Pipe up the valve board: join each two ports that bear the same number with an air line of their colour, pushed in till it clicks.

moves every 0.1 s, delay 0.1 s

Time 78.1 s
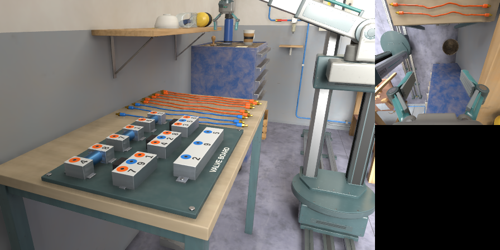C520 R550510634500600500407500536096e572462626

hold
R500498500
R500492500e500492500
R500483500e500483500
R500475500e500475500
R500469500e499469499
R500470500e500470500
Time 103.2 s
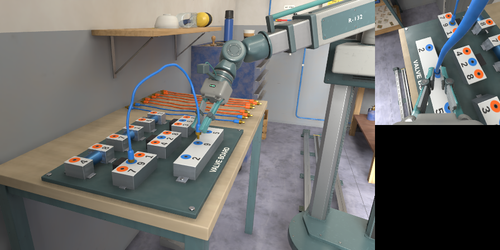C520 R508566427459574448421500562013e555517462

R500509500
R500506500
R500506500
R500507499
R499509499501500499500
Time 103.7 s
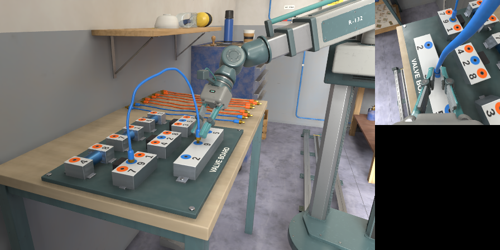C520 R508570427458574447421500562013e555520462

R499511499
R499512498502499498500
R498513498502499498500
R498515497503499497500
R498517497
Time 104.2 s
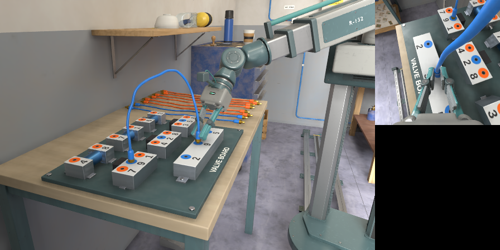C520 R508571427459574448421500562013e554521462

R498519497
hold
R498515498
R499511498501500499500
R500507499
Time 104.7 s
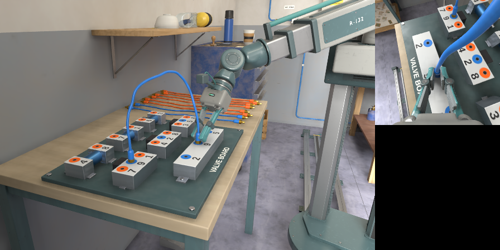C520 R508572427459575448421500562013e554522461

R500503500500500500500
R501499500
hold
hold
hold
R501499500500500500511
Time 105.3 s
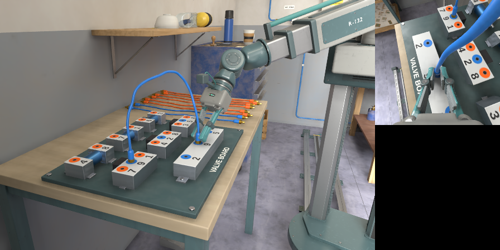C520 R508572427459575448422500562013e555522462

R502498502
R508491510
R515482520500500499500
R519479532503504497500
R520482538507508493500
R516489539511512490500
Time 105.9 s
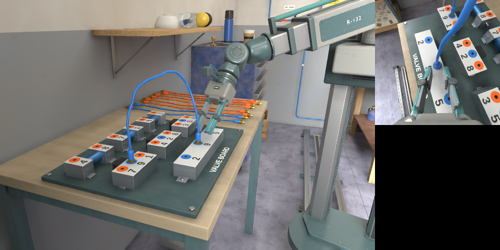C520 R512567433459576449422500563024e559517466

R512495537513514488500
R509501534513515488500
R508504532512515487500
R507505531511516486500
R507505531511516486500
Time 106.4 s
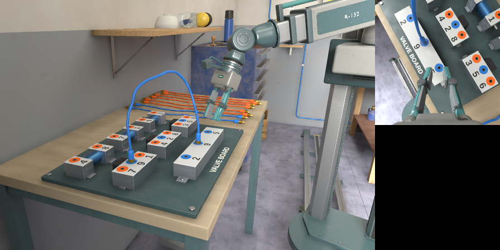C520 R519565449465589471437501577024e562508469

R508506530510516486500
R509506529510516485500
R508506529509516485500
R508505529508516484500
R508505529506516484500
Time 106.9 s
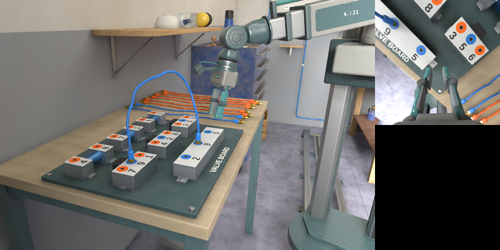C520 R522567463482598492458500591024e557506471

R508506529506516484500
R509506528505516483500
R509506528504516483500
R509506528503516483500
R509506528502515483500
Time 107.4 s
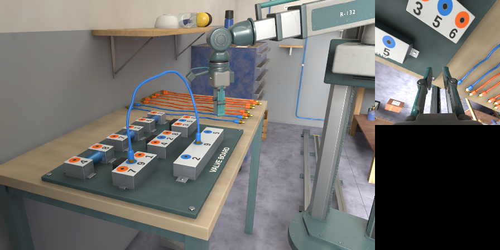C520 R526570475507600501482500598024e547508477

R508505527502515483500
R508505527501516483500
R508505527500516483500
R509506527499516483500
R509505527498516483500
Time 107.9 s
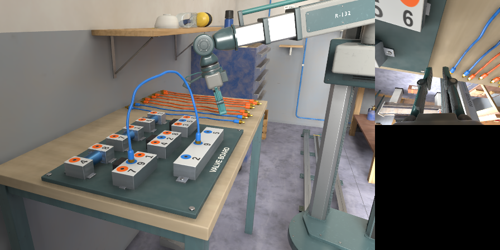C520 R531572489535594496510500600024e534514492

R508505527497516483500
R507504526497515484500
R507504524496513485500
R506504519497511488500
R504503514497508491500
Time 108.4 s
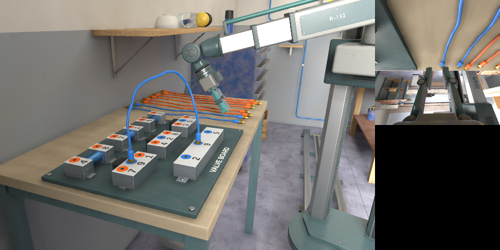C520 R534574500553583483531500595024e528521506

R502501508498505495500
hold
R501500501
hold
hold
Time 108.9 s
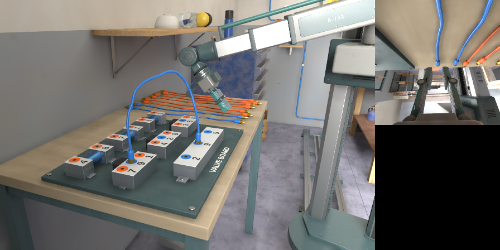C520 R536575503558578476538500592024e526524512

R510508496500499497500
R520515492499499495500
R524520491498499494500
R520519492498499495500
R514518495498500495500
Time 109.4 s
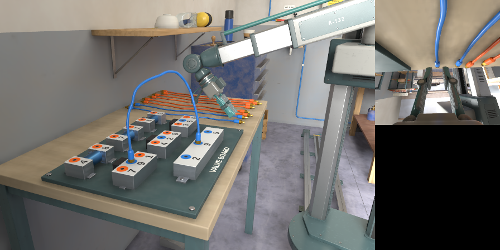C520 R542580501563574475537499593024e529529511

R509514496
R505509498499500498500
hold
hold
hold
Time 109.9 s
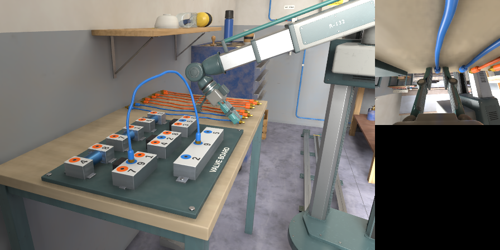C520 R545585500566571474537500593024e531536510

R500500500500500500476
hold
hold
hold
hold
hold
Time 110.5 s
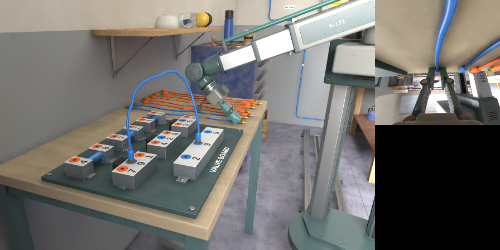C520 R545585500566571474537500593013e531536510

hold
hold
R504489497502500504500
R506476492504500509500
R505463485506499515500
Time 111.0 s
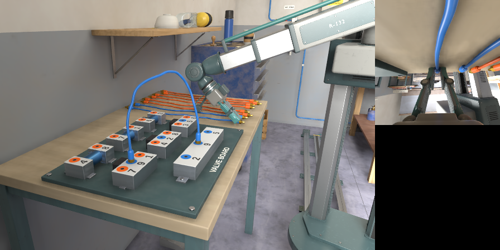C520 R545584499565572475537500593012e531534509

R501458480507499518500
R494456476507498520500
R488457473507498521500
R482458471507498521500
R478459471507498521500
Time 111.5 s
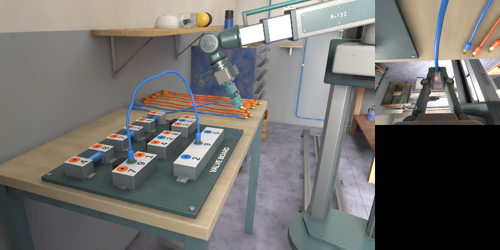C520 R544564489540590486535499594012e546505493

R476461471507498521500
R474464471506497521500
R473469471505496521500
R473474473505494521500
R473481476506493521500
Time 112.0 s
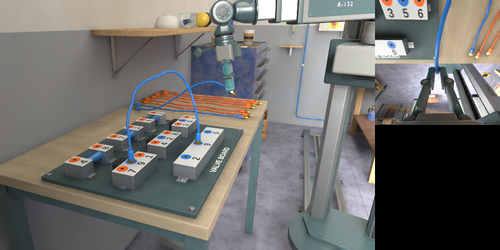C520 R533549478513599497531499595012e551491480

R473487477505492521500
R473493479504491520500
R473498481503490520500
R473505484503489520500
R474511485502488519500
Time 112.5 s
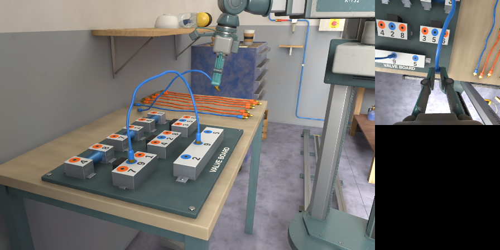C520 R520543467478598504517500599012e557488468

R474515486502488519500
R474518486501487518500
R474519485500486518500
R473519483499485517500
R473519479498484516500
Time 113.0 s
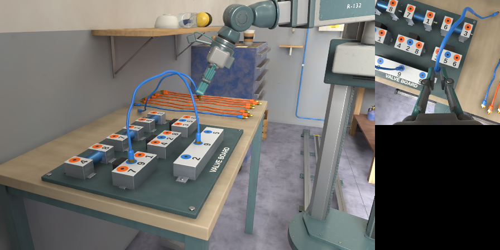C520 R508550460451587499497499600012e560499465

R472518474498484515500
R471517468497482514500
R470517463497482512500
R469519461497483509500
R469520462497485507500
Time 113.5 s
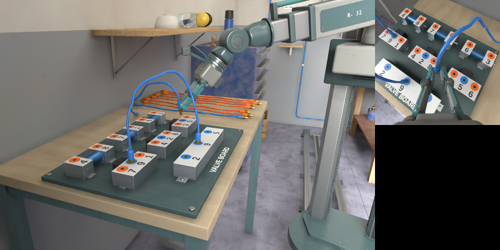C520 R494558447436575481471499596012e553512462

R472519470498489505500
R478517479
R487511489499497501500
hold
hold
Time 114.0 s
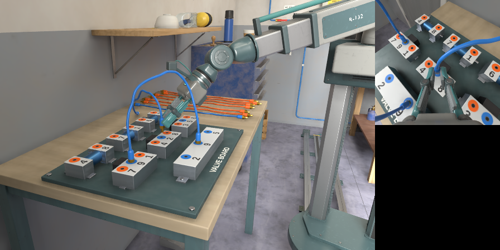C520 R484566436435571471459500591012e545519458

hold
hold
hold
R500505501
R500510501
R499511501
